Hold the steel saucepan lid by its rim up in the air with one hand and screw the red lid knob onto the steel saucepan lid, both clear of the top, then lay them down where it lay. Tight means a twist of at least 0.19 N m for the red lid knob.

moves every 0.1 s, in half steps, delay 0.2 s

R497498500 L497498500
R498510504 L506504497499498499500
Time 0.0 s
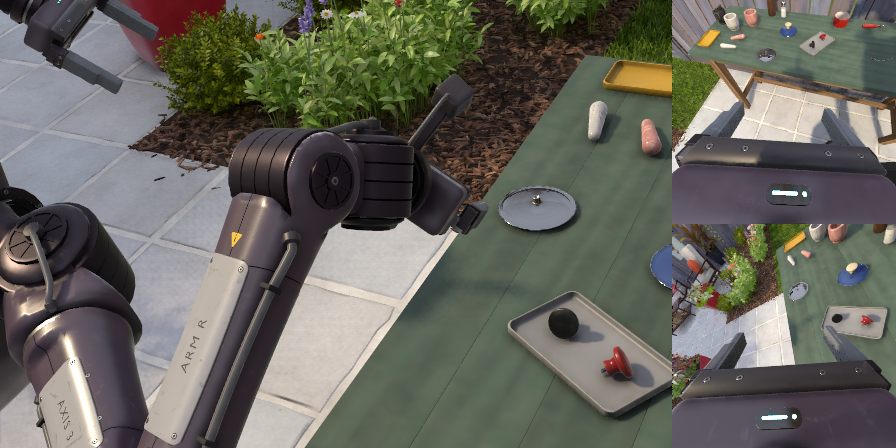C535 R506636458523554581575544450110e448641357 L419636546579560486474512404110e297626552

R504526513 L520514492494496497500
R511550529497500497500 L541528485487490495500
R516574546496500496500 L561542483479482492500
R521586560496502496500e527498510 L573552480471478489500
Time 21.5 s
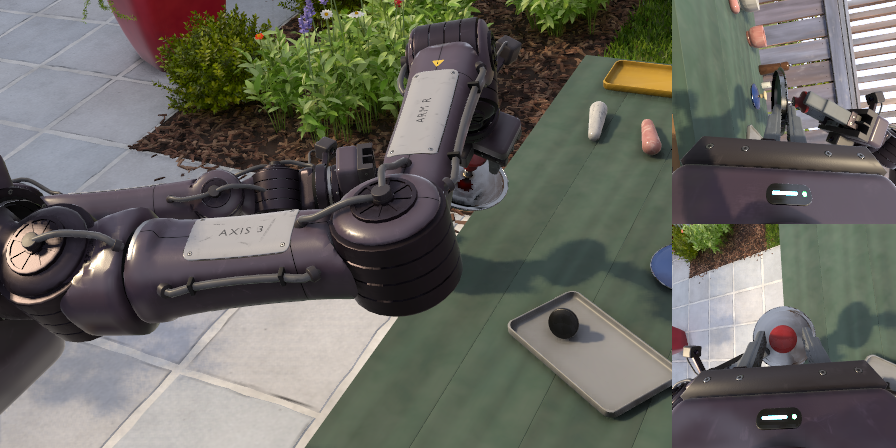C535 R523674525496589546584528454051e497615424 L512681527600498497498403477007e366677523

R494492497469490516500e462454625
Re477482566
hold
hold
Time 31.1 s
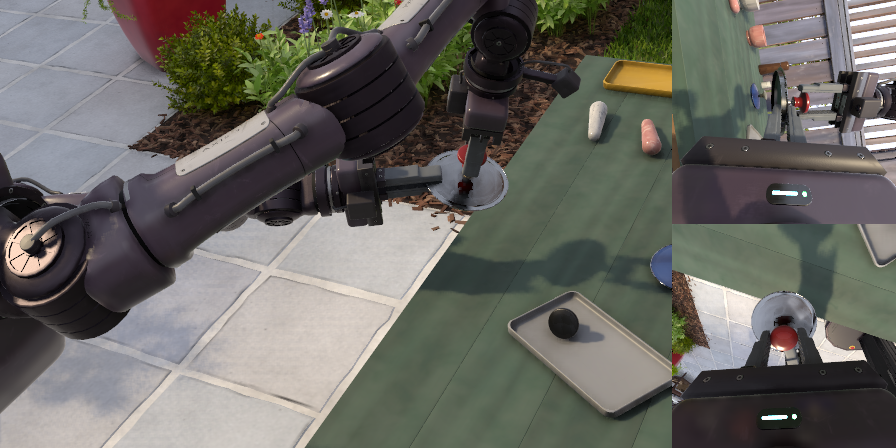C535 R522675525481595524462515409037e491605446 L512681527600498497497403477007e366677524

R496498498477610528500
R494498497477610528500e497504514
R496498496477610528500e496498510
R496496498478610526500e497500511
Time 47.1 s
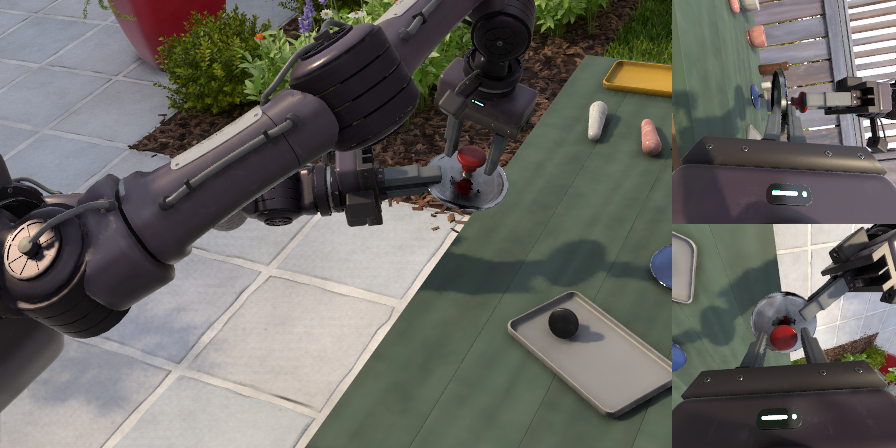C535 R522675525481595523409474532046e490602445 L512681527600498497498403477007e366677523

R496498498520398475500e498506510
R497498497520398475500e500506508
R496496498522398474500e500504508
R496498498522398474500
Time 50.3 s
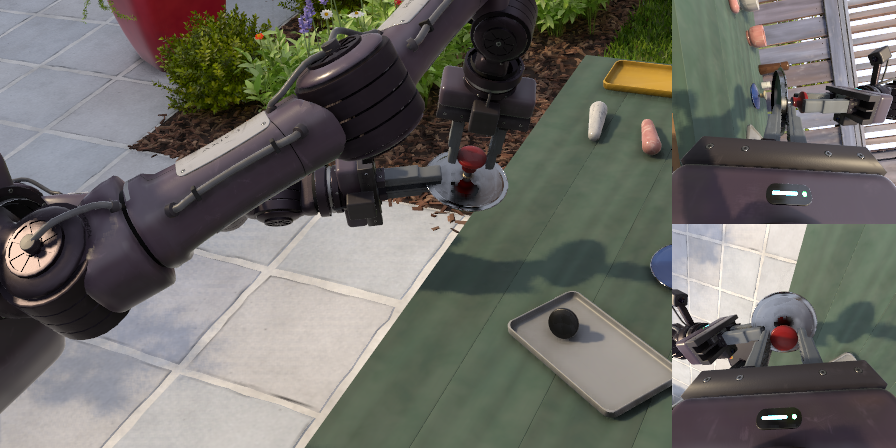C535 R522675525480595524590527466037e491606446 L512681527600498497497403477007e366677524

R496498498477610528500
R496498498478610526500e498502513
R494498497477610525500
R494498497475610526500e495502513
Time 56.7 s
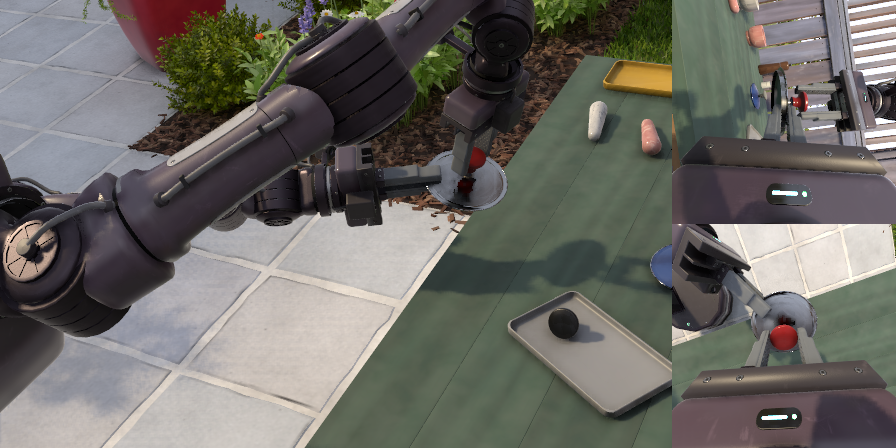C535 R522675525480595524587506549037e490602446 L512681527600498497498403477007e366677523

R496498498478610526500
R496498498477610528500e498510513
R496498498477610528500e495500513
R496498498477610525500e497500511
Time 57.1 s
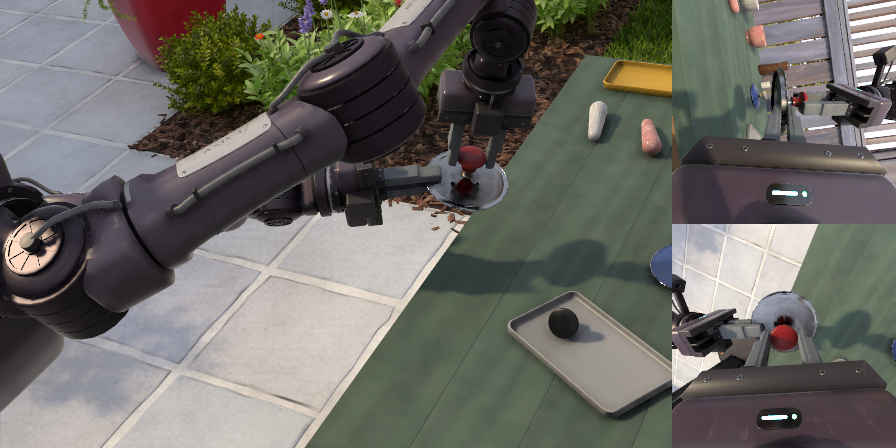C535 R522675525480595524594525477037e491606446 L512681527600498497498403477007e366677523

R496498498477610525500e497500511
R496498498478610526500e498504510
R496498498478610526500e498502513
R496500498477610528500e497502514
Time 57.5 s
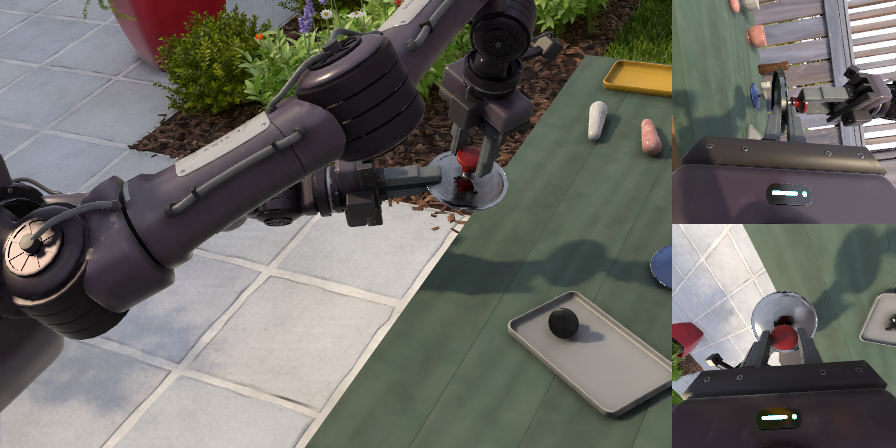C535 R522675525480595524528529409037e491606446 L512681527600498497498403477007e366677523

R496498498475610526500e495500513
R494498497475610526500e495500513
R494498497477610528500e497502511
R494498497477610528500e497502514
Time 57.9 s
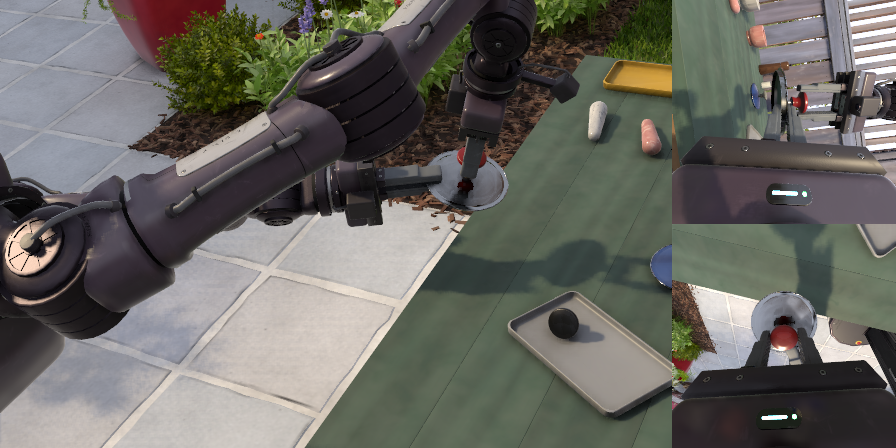C535 R522675525481595524455513412037e491605446 L512681527600498497498403477007e366677523

R496498498477610528500e495500515
R496500498477610528500e495502515
R494498497477610528500e497504514
R494498497477610528500e497502514
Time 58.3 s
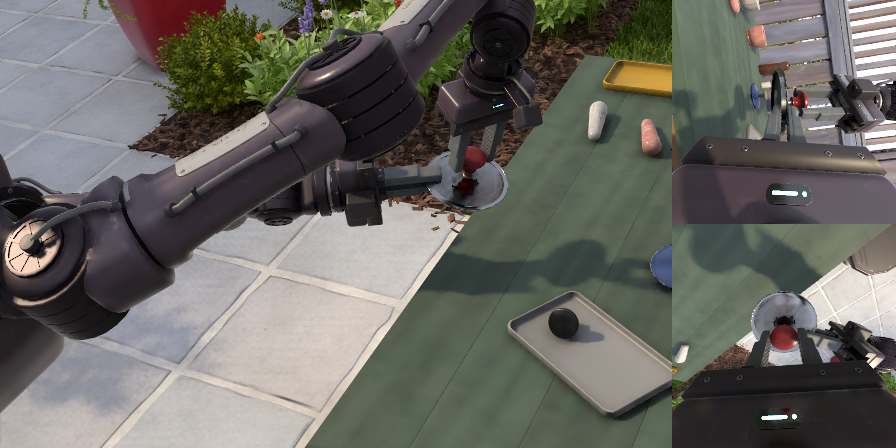C535 R522675525481595524402484486037e491605446 L512681527600498497498403477007e366677524

R494498497477610528500e497502514
R494498497477610528500e498504513
R496498498477610528500e496500510
R496498498478610526500
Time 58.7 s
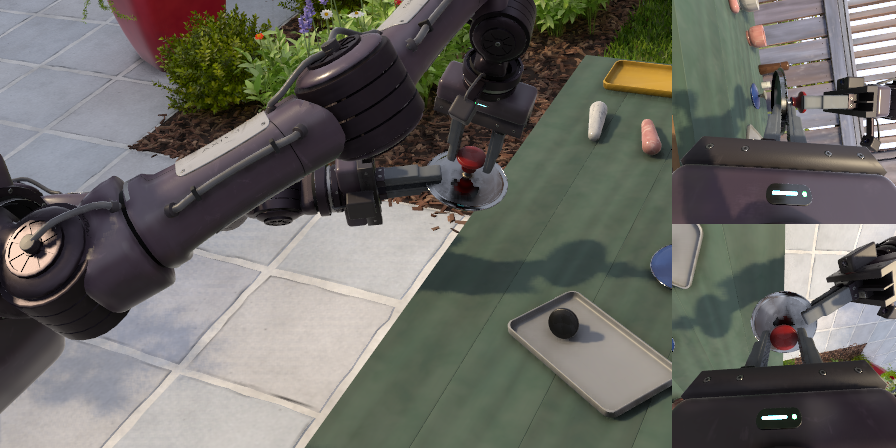C535 R522675525481595523423471557037e491605446 L512681527600498497498403477007e366677524

R496498498478610526500
R494500497480604525510
R496500498487564515509
R496498498496522507500
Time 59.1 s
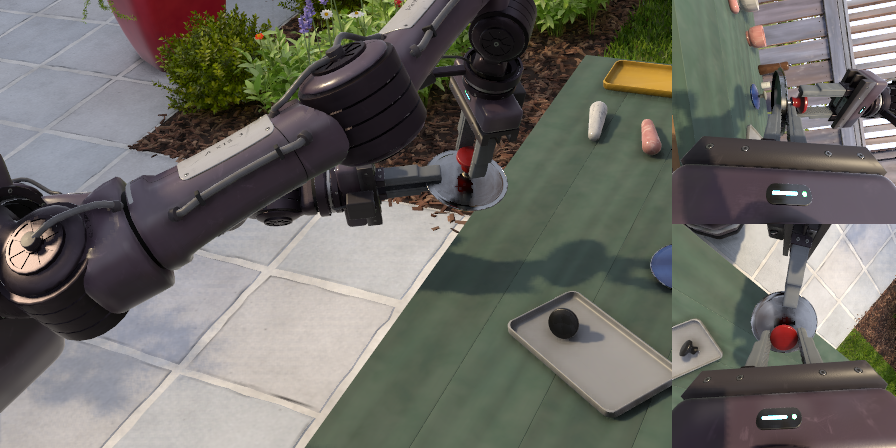C535 R522675525481595523496475597037e492608447 L512681527600498497498403477007e366677523

hold
hold
hold
hold
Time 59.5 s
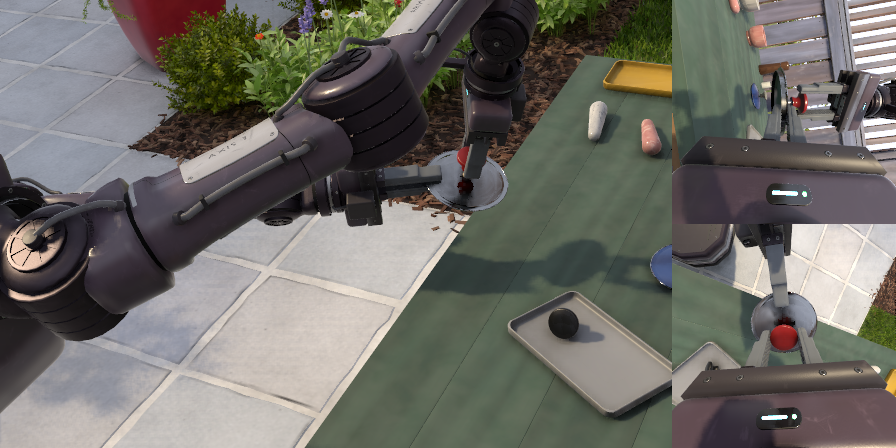C535 R522675525480595523506477597037e492609447 L512681527600498497498403477007e366677524

hold
hold
hold
R494498497510454487500e496490507
R494498497519406476500
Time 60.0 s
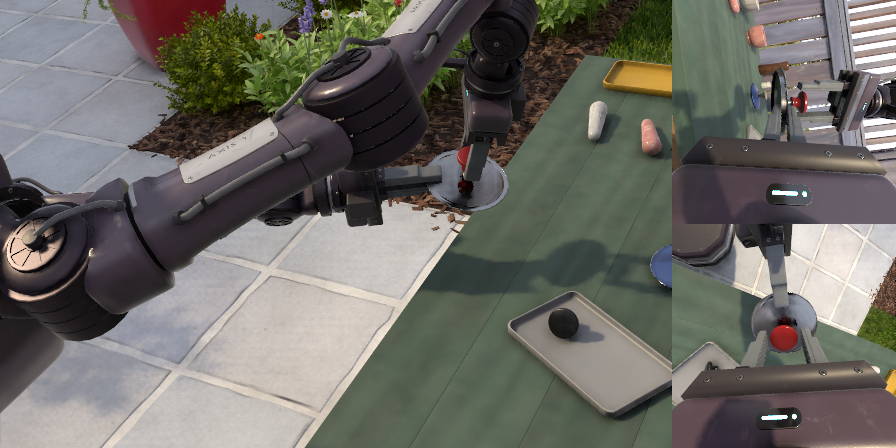C535 R522675525480595523501476597046e492609447 L512681527600498497498403477007e366677523

R496496498522392474500
R496498498522392474500e491482508
R496498498523390472500
R497498497523390472500
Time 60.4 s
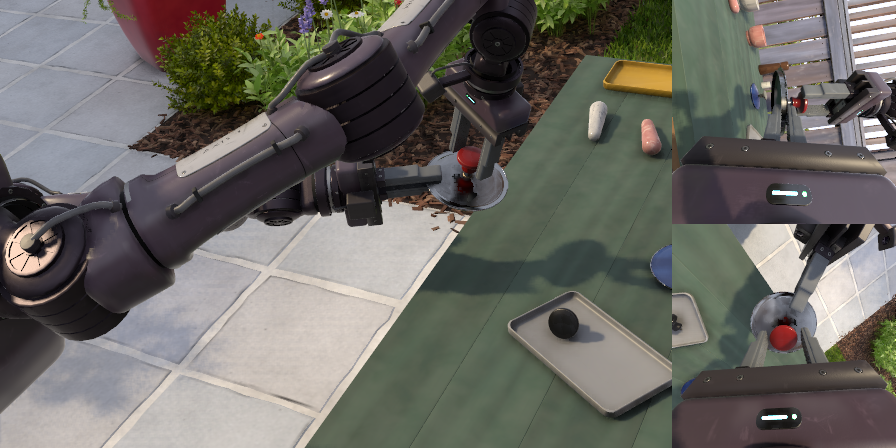C535 R521675525480595523434470569046e491605447 L512681527600498497498403477007e366677523

R497498497522390474500
R496498498522390474500
R496498498523392472500e498500507
R496498498523392472500e501508507
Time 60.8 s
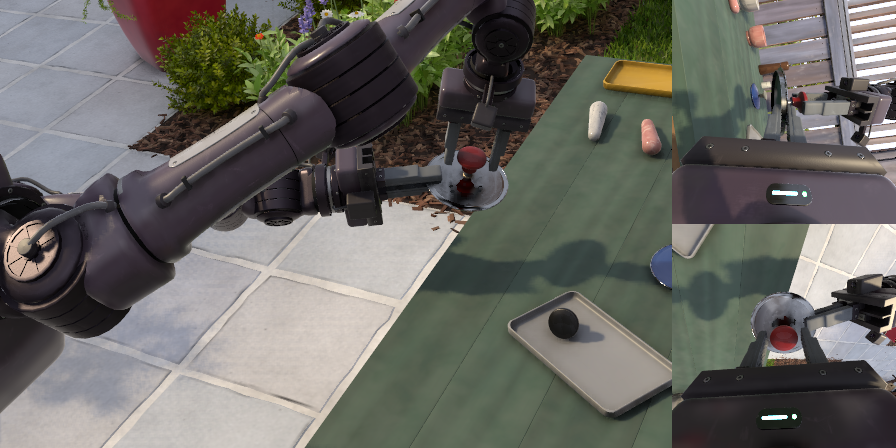C535 R522675525480595523402482490046e489601446 L512681527600498497498403477007e366677523

R497498497522392474500e500508511
R496498498522390474500
R496498498523390472500e498502507
R496496498523390472500e501508507
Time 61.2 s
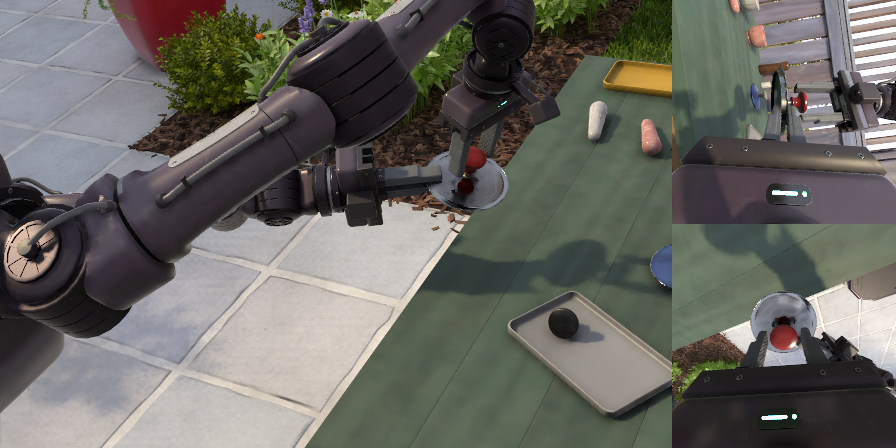C535 R522675525480595523450510414046e490601446 L512681527600498497498403477007e366677523

R497498497523392472500
R496498498522390474500e497502508
R496498498522390474500e498508513
R497498500523390472500
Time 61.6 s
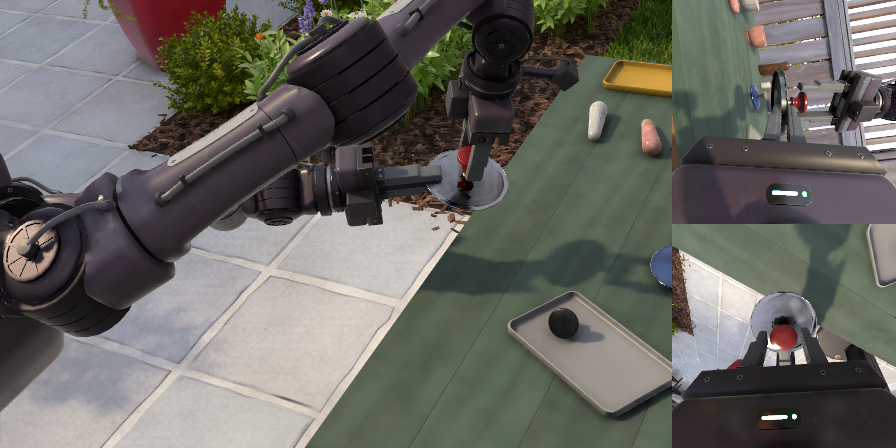C535 R521675525480595523533529410046e490601445 L512681527600498497498403477007e366677523

R496498498523390472500e498502507
R494496497522392474500e500508511
R497500497522392474500e500508511
R497498500523390472500e498504513
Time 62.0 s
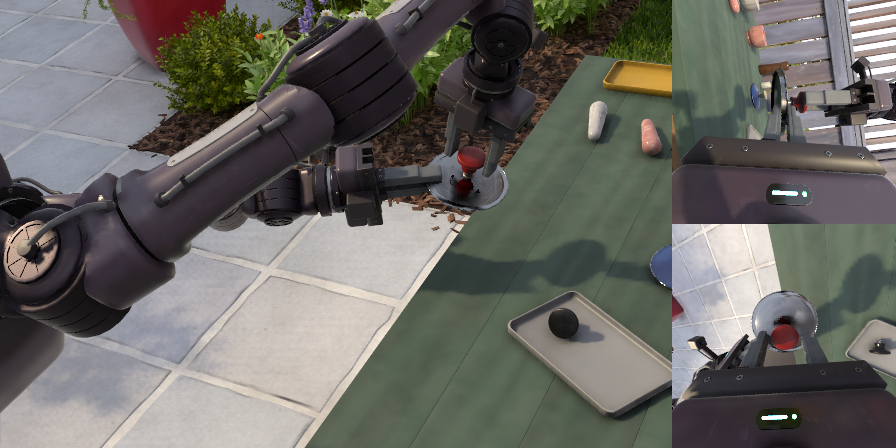C535 R521675525480595523588528460046e490601446 L512681527600498497498403477007e366677523

R496498498522390474500e497502511
R496498498522390474500
R496498498523390472500e498502507
R496496498522398474488
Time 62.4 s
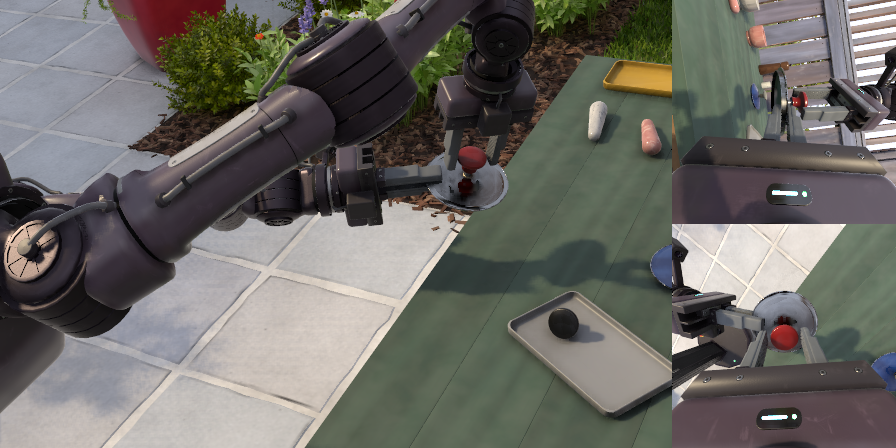C535 R522675525480595523590508543046e489601446 L512681527600498497498403477007e366676523

R497498497513438485500
R496498498504478496500
hold
hold
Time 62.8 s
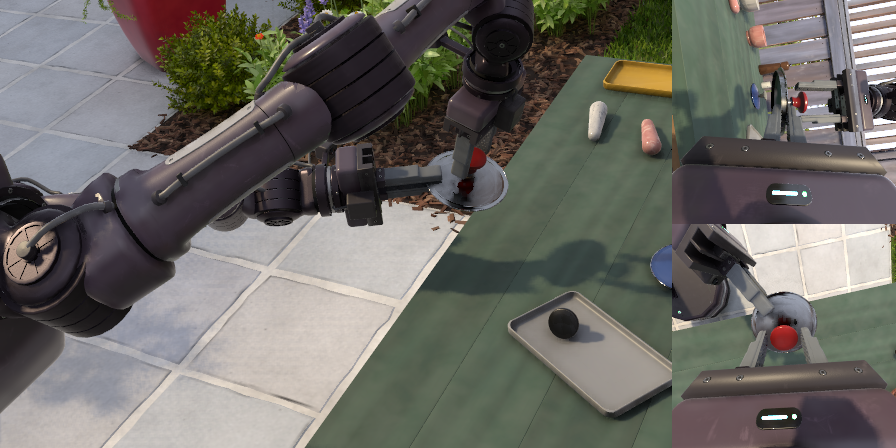C535 R521675525480595524558492581046e489600446 L512681527600498497498403477007e366677523

R497498497
R497498497499508501500
R497498497490548510500
R496498498481590521500
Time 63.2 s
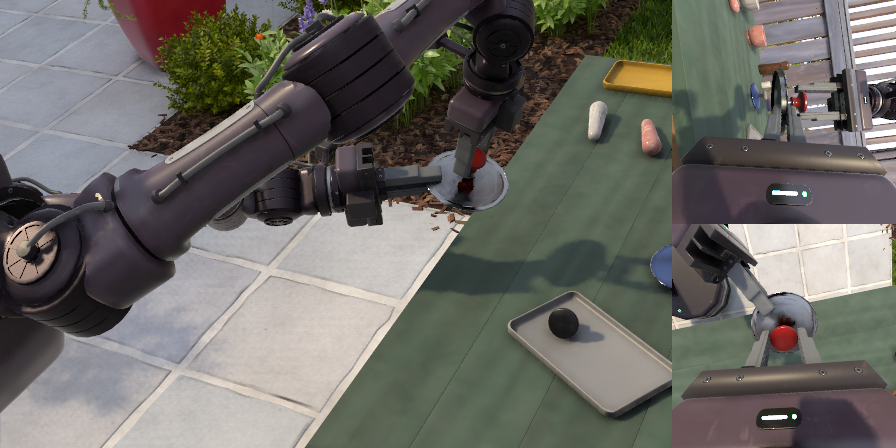C535 R521675525480595523564494577037e489600446 L512681527600498497498403477007e366677523

R496498498478606526500
R496498498478610526500
R497498497478610526500
R497498497478610526500e501512513
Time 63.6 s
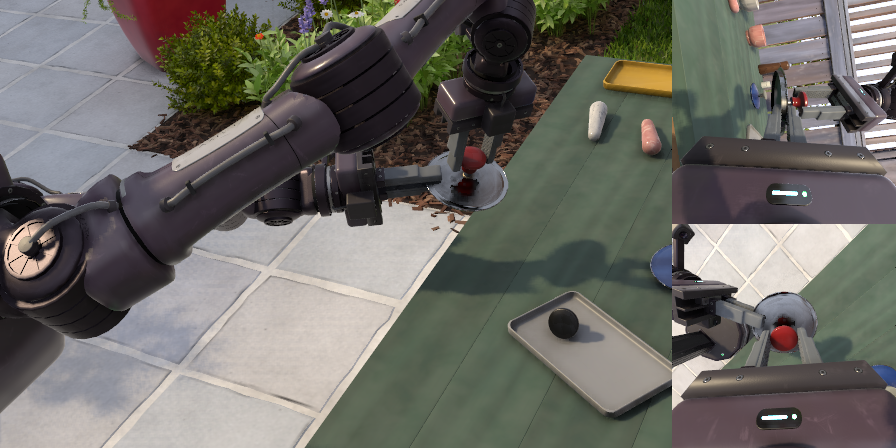C535 R522675525480595523597516517037e491605446 L512681527600498497497403477007e366677524

R496498498478610526500e497500511
R494498497477610525500
R494498497475610526500e497502511
R496498498477610528500e495496513
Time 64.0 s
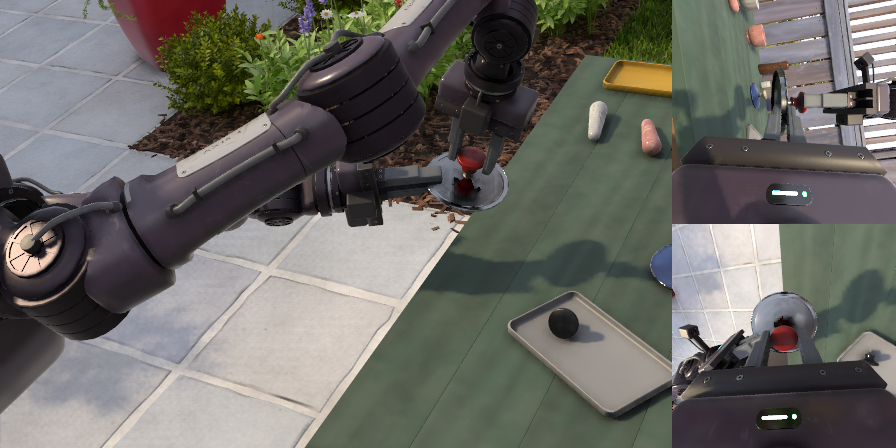C535 R522675525481595524571530437037e491606446 L512681527600498497497403477007e366677524

R496498498475610526500e496500510
R494498497475610526500e496500510
R494498497475610526500e495500513
R494498497477610528500e497500514
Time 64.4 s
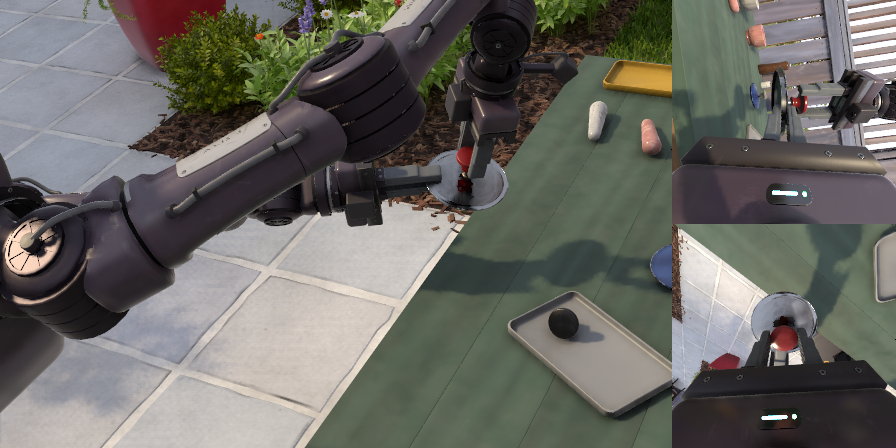C535 R522675525481595524483521404037e491606446 L512681527600498497497403478007e366677523

R494498497477610528500
R494498497477610528500e497504514
R496498498477610528500e494496517
R496496498477610528500e494498517
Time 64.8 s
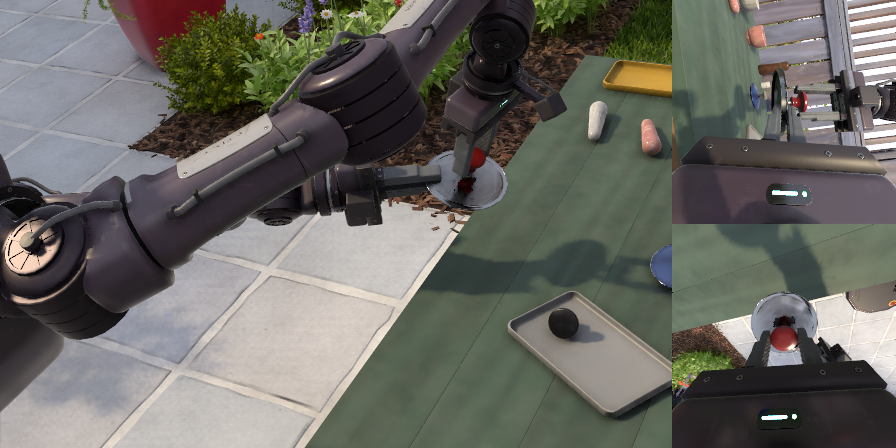C535 R522675525481595524420499440037e492606446 L512681527600498497498403477007e366677523

R494498497477610528500e497504514
R494498497477610528500e497502514
R496498498477610528500e495500515
R496498498477610528500e495502513
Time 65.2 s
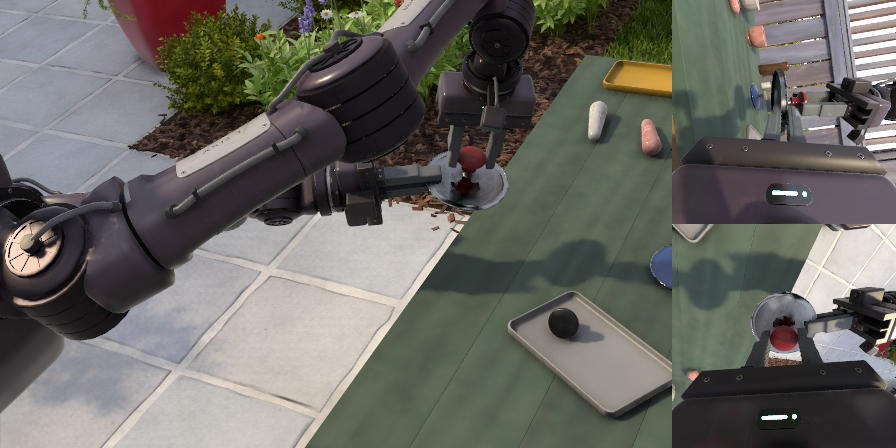C535 R522675525481595523408474531037e491606446 L512681527600498497498403477007e366677524

R496498498478610526500e497502511
R496496498478610526500
R496496498478610526500
R497498497480602525510e501514510
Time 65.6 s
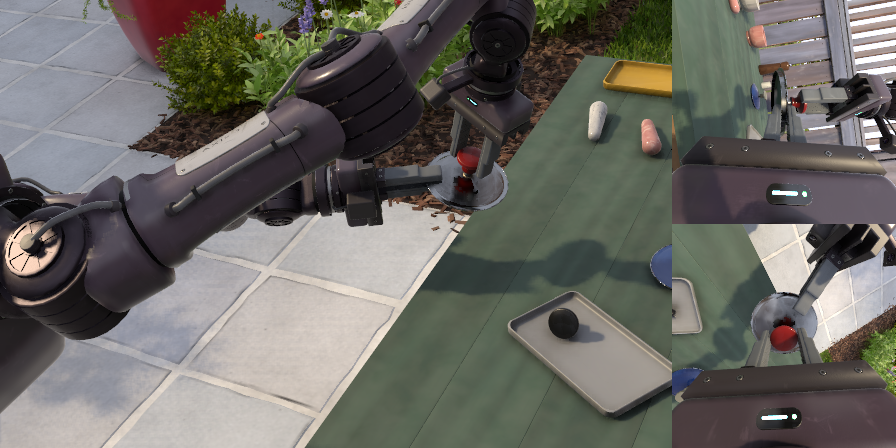C535 R521675525480595523459471586037e491606447 L512681527600498497497403477007e366677523

R497500497487564515509
R496498498
R496498498500504500500
hold
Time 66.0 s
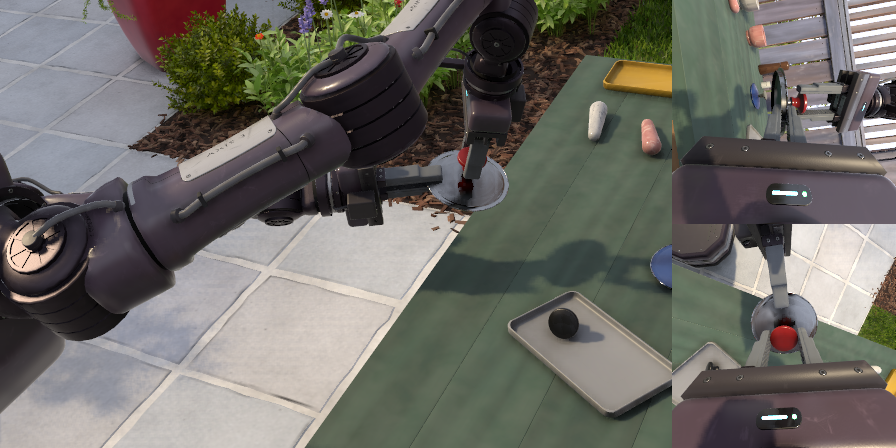C535 R522675525480595523508478597037e492608447 L512681527600498497498403477007e367677523

hold
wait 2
R494498497509456489500
R494498497519412479500
R496498498522398476500
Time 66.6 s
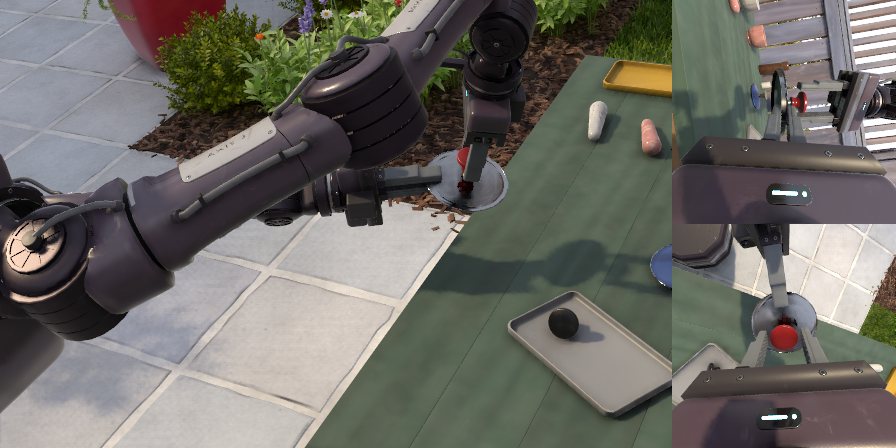C535 R521675525480595523495475597046e492608447 L512681527600498497498403477007e366677523

R496498498520398475500e490482513
R496498498522398474500
R496496498522398474500
R497498497520398475500
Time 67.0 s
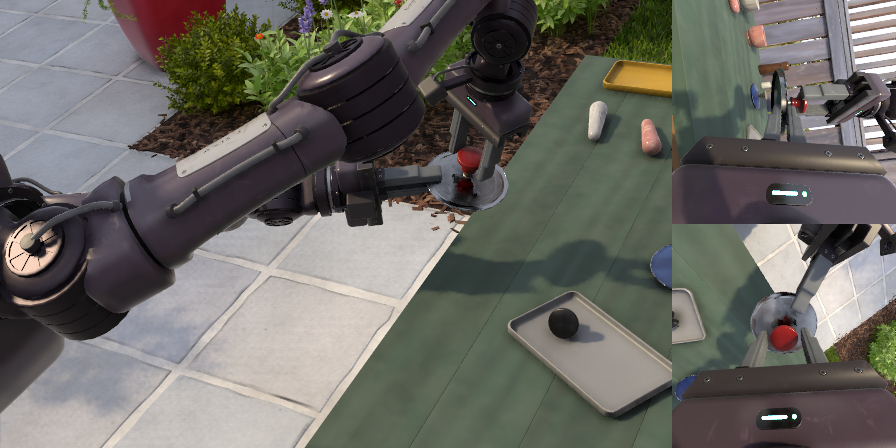C535 R521675525480595523425470559046e491604446 L512681527600498497498403477007e366677523

R497498497520398475500
R497498500522398474500e497498508
R496498498522398474500e500504508
R496498498520398475500
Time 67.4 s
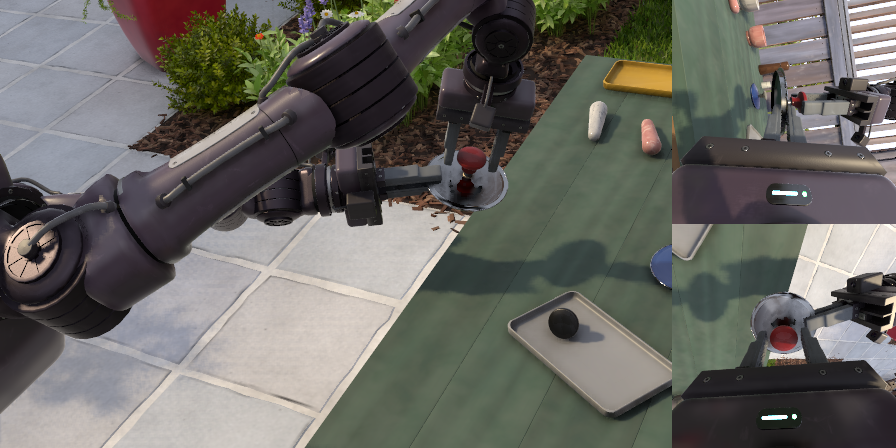C535 R522675525480595523402481494046e490601446 L512681527600498497498403477007e366677524

R496498498520398475500e498504510
R496498498522398474500
R497500497522398474500e501508507
R496498498520398475500
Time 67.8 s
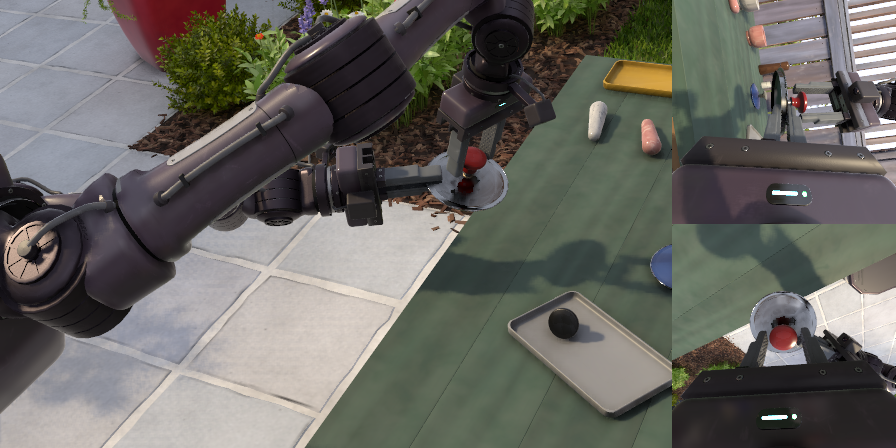C535 R521675525480595523434505425046e490601445 L512681527600498497498403477007e366677523

R496498498520398475500e498504513
R496496498522398474500e501506510
R497498497520398475500e500508508
R496498498520396475500
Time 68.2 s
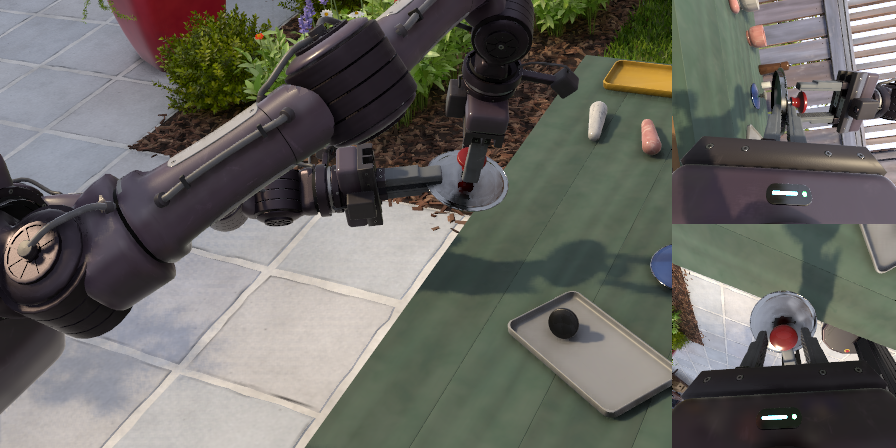C535 R521675525481595523509525404046e490602445 L512681527600498497498403477007e366677523

R496498498522398476500e497500508
R496498498523398475500e501506507
R497498497522398474500
R496498498520398475500e497502511
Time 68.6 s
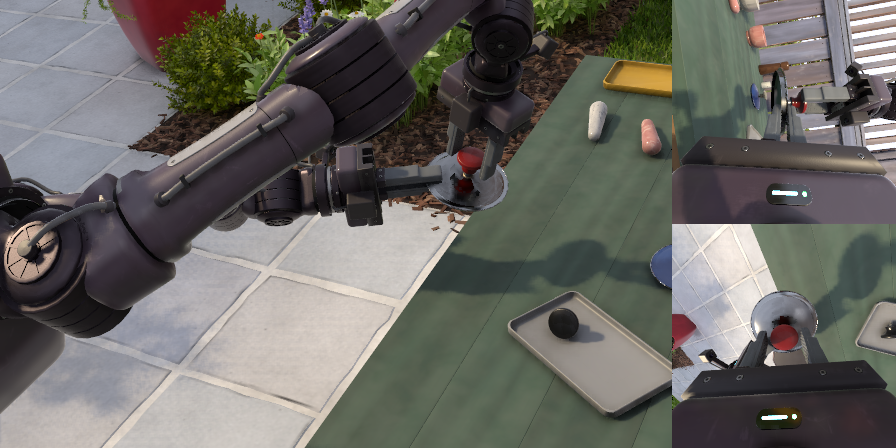C535 R521676525480595524577530444046e490602445 L512681527600498497498403477007e366677523

R496496498520398475500e500508514
R497500497520398475500
R496498498520396475500e497502511
R496496498522396474500
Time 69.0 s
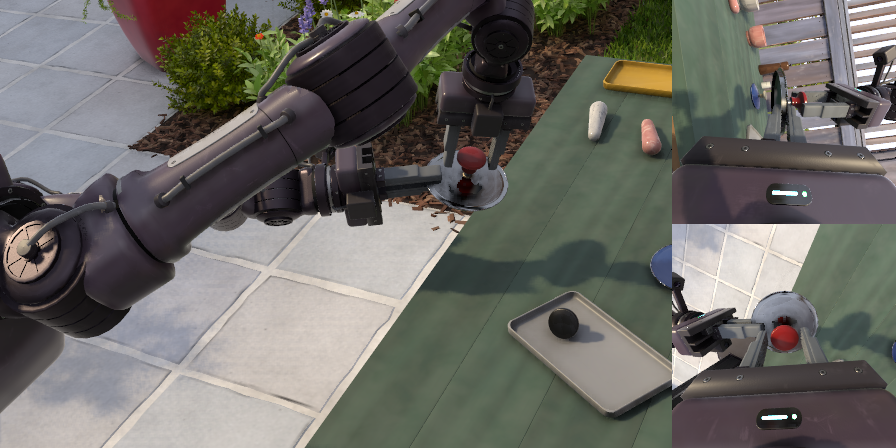C535 R521675525480595523597515520046e490601446 L512681527600498497498403477007e366677523

R497498497520404478488e496498507
R496498498512442486500
R496498498504480496500
hold
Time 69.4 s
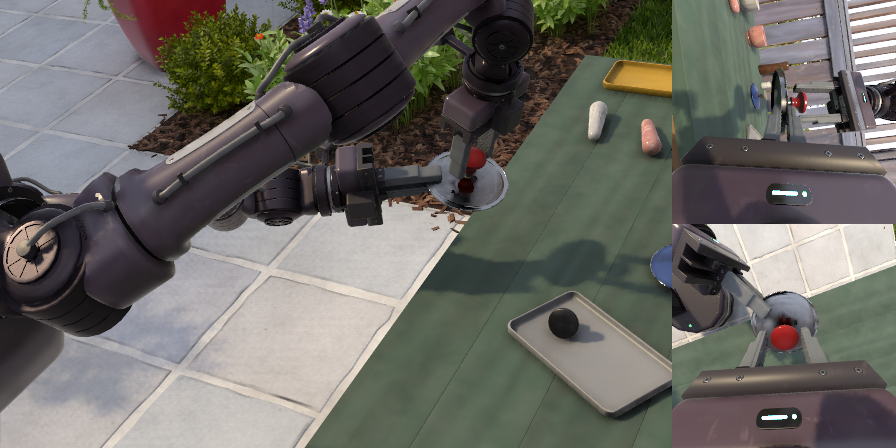C535 R521675525480595523560493580046e489600446 L512681527600498497498403477007e366677523

R497498497499508501500
R496498498490548510500
R496498498481590521500
R496500498478606526500
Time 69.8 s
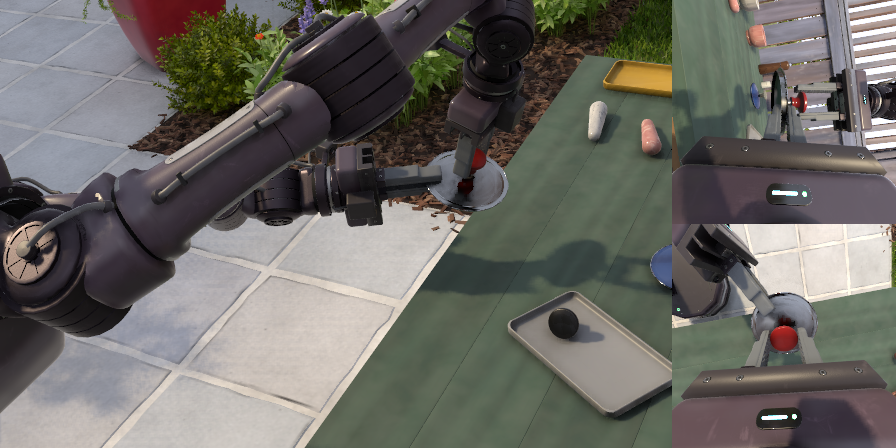C535 R521675525480595524563494578037e490601445 L512681527600498497498403477007e366677523

R497500497478610526500
R497498497477610528500
R496498496477610528500e500510514
R496498498477610525500e497500508
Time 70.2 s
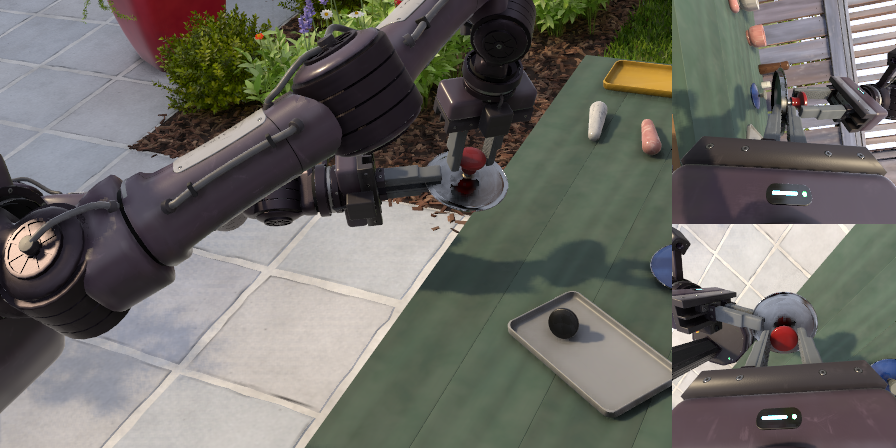C535 R522676525480595524598521498037e491606446 L512681527600498497498403477007e366677524

R493498498477610525500
R494498497478610526500e500504508
R496500498477610528500e496498510
R496498498475610526500
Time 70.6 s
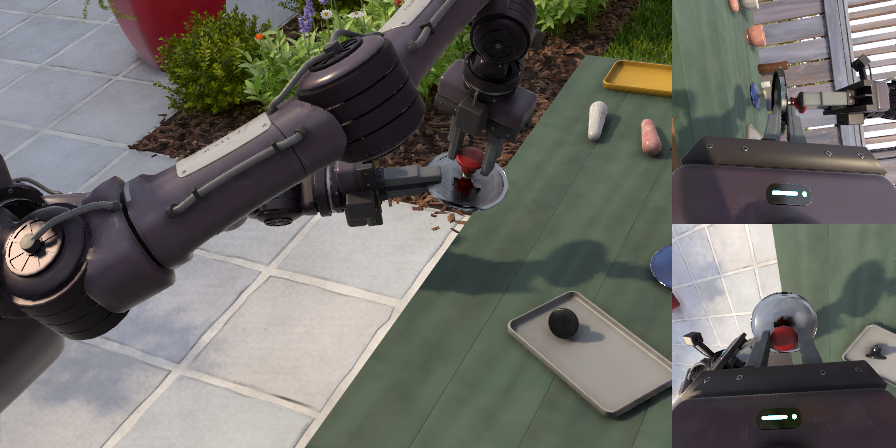C535 R521676525480595524557531424037e492606446 L512681527600498496497403477007e366677524

R494498497475610526500e497502511
R494500497475610526500e496498507
R494498497475610526500e495500513
R494498497475610526500e495500513
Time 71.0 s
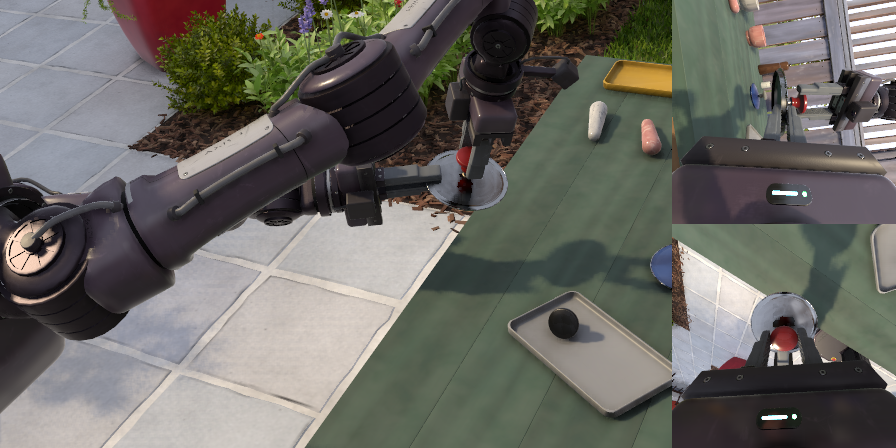C535 R522676525480595524485521403037e491606446 L512681527600498497497403478007e366677523

R494498497477610528500e495498513
R496498498477608528500e495502513
R496498498477610528500e497504517
R494498497477610528500e497500514
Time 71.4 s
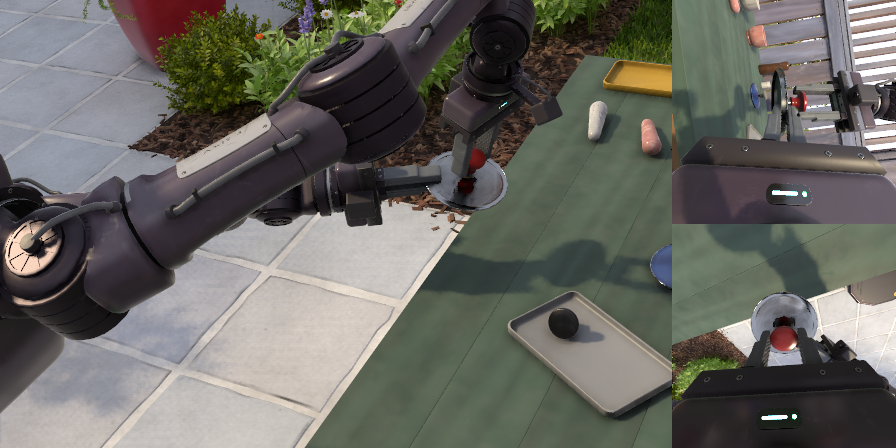C535 R522676525481595524416496447037e491606446 L512681527600498497498403477007e366677524

R494498497477610528500e497500514
R496498498477610528500e495502515
R496498498477610528500e495502515
R496498498477610528500e495500513
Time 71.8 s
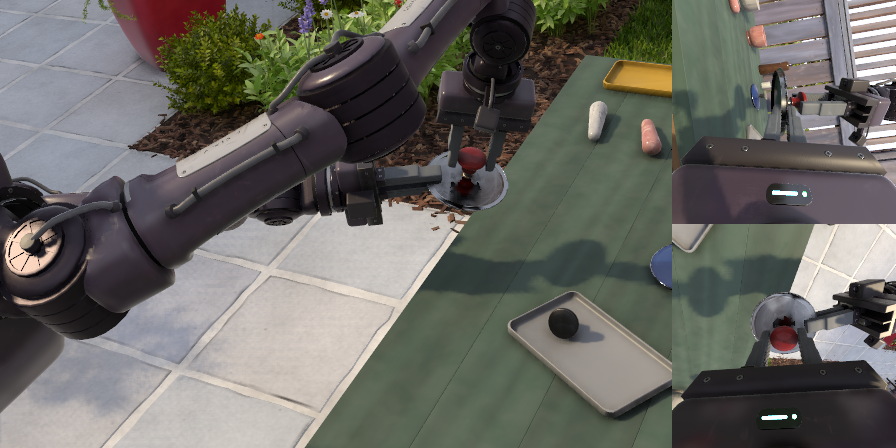C535 R521676525481595523412473539037e491606446 L512681527600499497498403477007e366677523

R496496498478610526500
R496498498478610526500
R496500498480602525509e501516513
R496498498487564515500
